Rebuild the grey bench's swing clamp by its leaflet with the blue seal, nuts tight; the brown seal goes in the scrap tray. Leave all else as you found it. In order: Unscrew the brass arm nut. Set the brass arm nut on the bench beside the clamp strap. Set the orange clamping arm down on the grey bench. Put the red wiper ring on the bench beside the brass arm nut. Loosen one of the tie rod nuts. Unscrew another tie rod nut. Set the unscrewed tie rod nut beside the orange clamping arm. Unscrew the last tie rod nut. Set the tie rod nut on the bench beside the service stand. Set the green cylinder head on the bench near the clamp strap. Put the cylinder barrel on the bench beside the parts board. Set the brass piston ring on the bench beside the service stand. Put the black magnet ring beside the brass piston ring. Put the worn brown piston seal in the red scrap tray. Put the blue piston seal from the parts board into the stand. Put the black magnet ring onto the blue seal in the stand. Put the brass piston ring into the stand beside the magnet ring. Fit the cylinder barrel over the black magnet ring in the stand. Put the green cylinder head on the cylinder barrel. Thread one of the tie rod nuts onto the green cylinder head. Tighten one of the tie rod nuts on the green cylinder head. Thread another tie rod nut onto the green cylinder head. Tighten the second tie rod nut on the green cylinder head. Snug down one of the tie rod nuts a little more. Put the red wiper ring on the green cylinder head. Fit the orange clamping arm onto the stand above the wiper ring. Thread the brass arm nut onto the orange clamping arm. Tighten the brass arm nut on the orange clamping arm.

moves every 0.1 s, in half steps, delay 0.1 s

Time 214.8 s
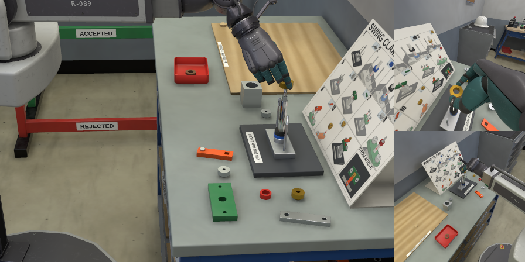C530 R551650571552585509517500401011t517523622i516564622m507533574r492530567l483531559e492611595

R504530498
R501538498t500505499m500500501r500499500l501501502
R500534500
R501524498t500506499i501494499r500500499
R501516498t500505499i500495499
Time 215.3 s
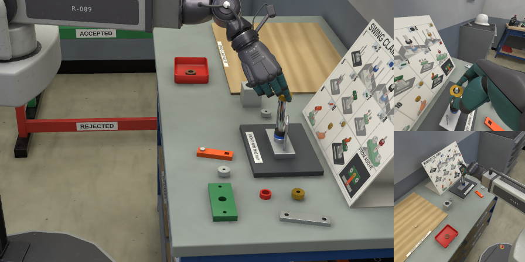C530 R551658571552585509517500401010t517523622i516565622m507533576r492529569l483531561e492616595

R501510498
R501508498r500500499
Rl500500502
hold
hold
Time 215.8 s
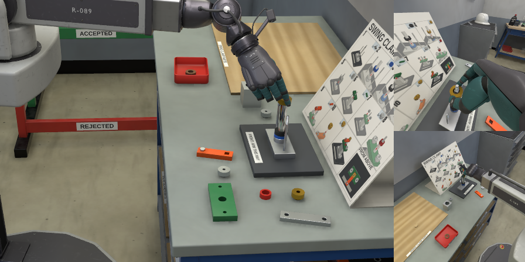C530 R551660571552585509517500401011t517523622i516564622m507533576r492529569l483531561e492619595

R501510498
R501524498
R501536498500500497500
R501544498
R498550499500500497500
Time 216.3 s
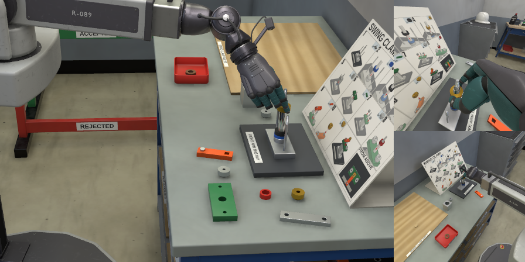C530 R551666571553584509517500401011t516523622i516564622m507533576r492529569l483531561e492623595

R498548499t500506499
R500540500501500498500
R501532498
R501522498t500507498i501494499l501500500
R500516500t500505499i500495500
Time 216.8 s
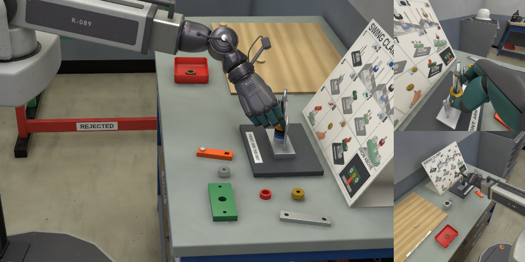C530 R551677571555583510517500401011t516523622i515564622m507533576r492529569l483531561e491633595

Rl501500501
R501502498
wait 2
R501502498t500504499i500496499
Rt500501500i500499500r500500499l500500501
Rt500499500i500501500r500500499l500500499
R501500498r499500500l501500500
R501492498t500499500i500501500r499500500l501500500
R501480498t500499500i500501500r500500501l500500501
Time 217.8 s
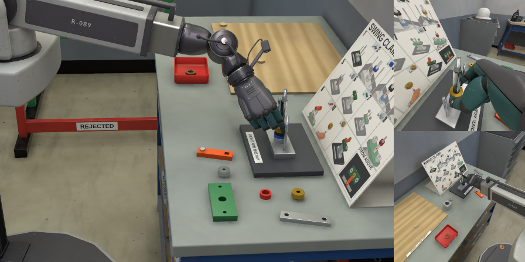C530 R550678571555583510517500401013t516522622i515565623m507533576r492529569l483531561e491634595

R501472498t500497500i500503500r501500500
R501468498t500494500i500509500m500501503r500500502l500500502
R501454498t499495500i499510500m500502505r500501503l500500502
R501442498t499498500m500502505r499502505l500500502
R503434500t499501500i500504500m500502505r499502505l500501502
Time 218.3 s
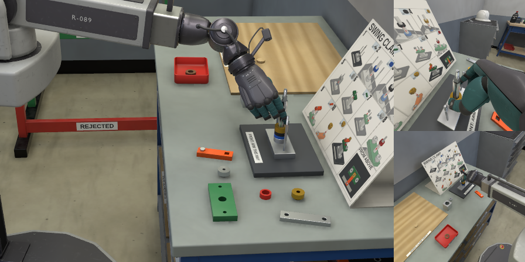C530 R550668571554583510517500401022t516517622i515574623m507534579r492530572l482531563e491624595

R503428500r499501505l500502507
R501426498t500502500m499501503
R500428500m499501503r500500502
R499442510499492502500
R500462524500482506500
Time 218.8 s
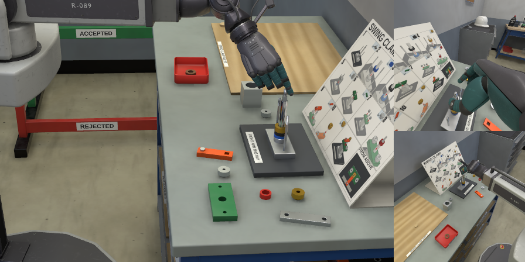C530 R550650571554583510517500401023t515518622i515577623m506536584r491531578l482532569e491611595

R498488543500466513500m500500502l500500501
R495508561496452517500
R493518576493444520500
R492522586493438523500l500500501
R491522590490436523500
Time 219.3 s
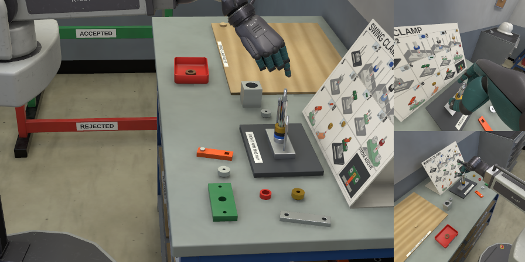C530 R548648589534591524555502417023t515519622i515577623m506536587r491531578l482532570e488605599

R491522590487436521500
R491524590486436520500
R491524593484436518500
R490524594481436516500
R490528594478436513500
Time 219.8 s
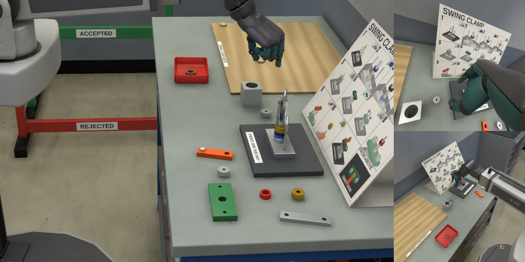C530 R543654614501598520592506462023t515519622i515577623m506536587r491531578l482532570e491606611

R491538587481440510500
R492550577482448508500
R493564554486464504500
R495572530493478502500
R498556511499490502500
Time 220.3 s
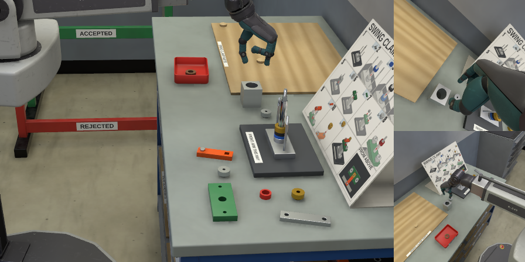C530 R540665633490599500599510504023t515519622i515577623m506536587r491531578l482532570e494613623

R500534503
R501516498
hold
hold
hold
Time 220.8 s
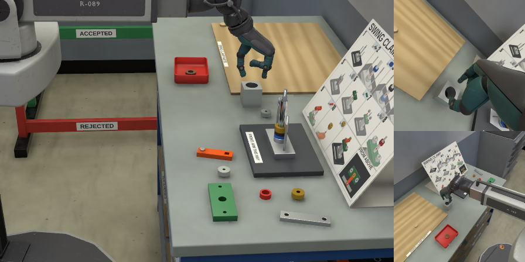C530 R540674635489599499599511509023t515519622i515577623m506536587r491531578l482532570e494620624

Rt500497501i500504500m500502504
Rt500489502i501513499m499513520
Rt500479501i504521497m498533532
Rt500476499i508522496m499552531
Rt500481498i506515496m501556517
Ri505508498m502537505
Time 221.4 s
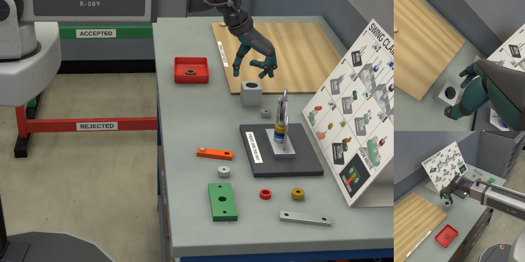C530 R540674635489599499599511508084t515494623i522601620m505585623r491531578l482532570e494620624

Rm502520499
hold
R501502498t500502500i500498501m500498500
R500508497t500506500i500495501m500492500
R498514499t500509500i500492502m500489500
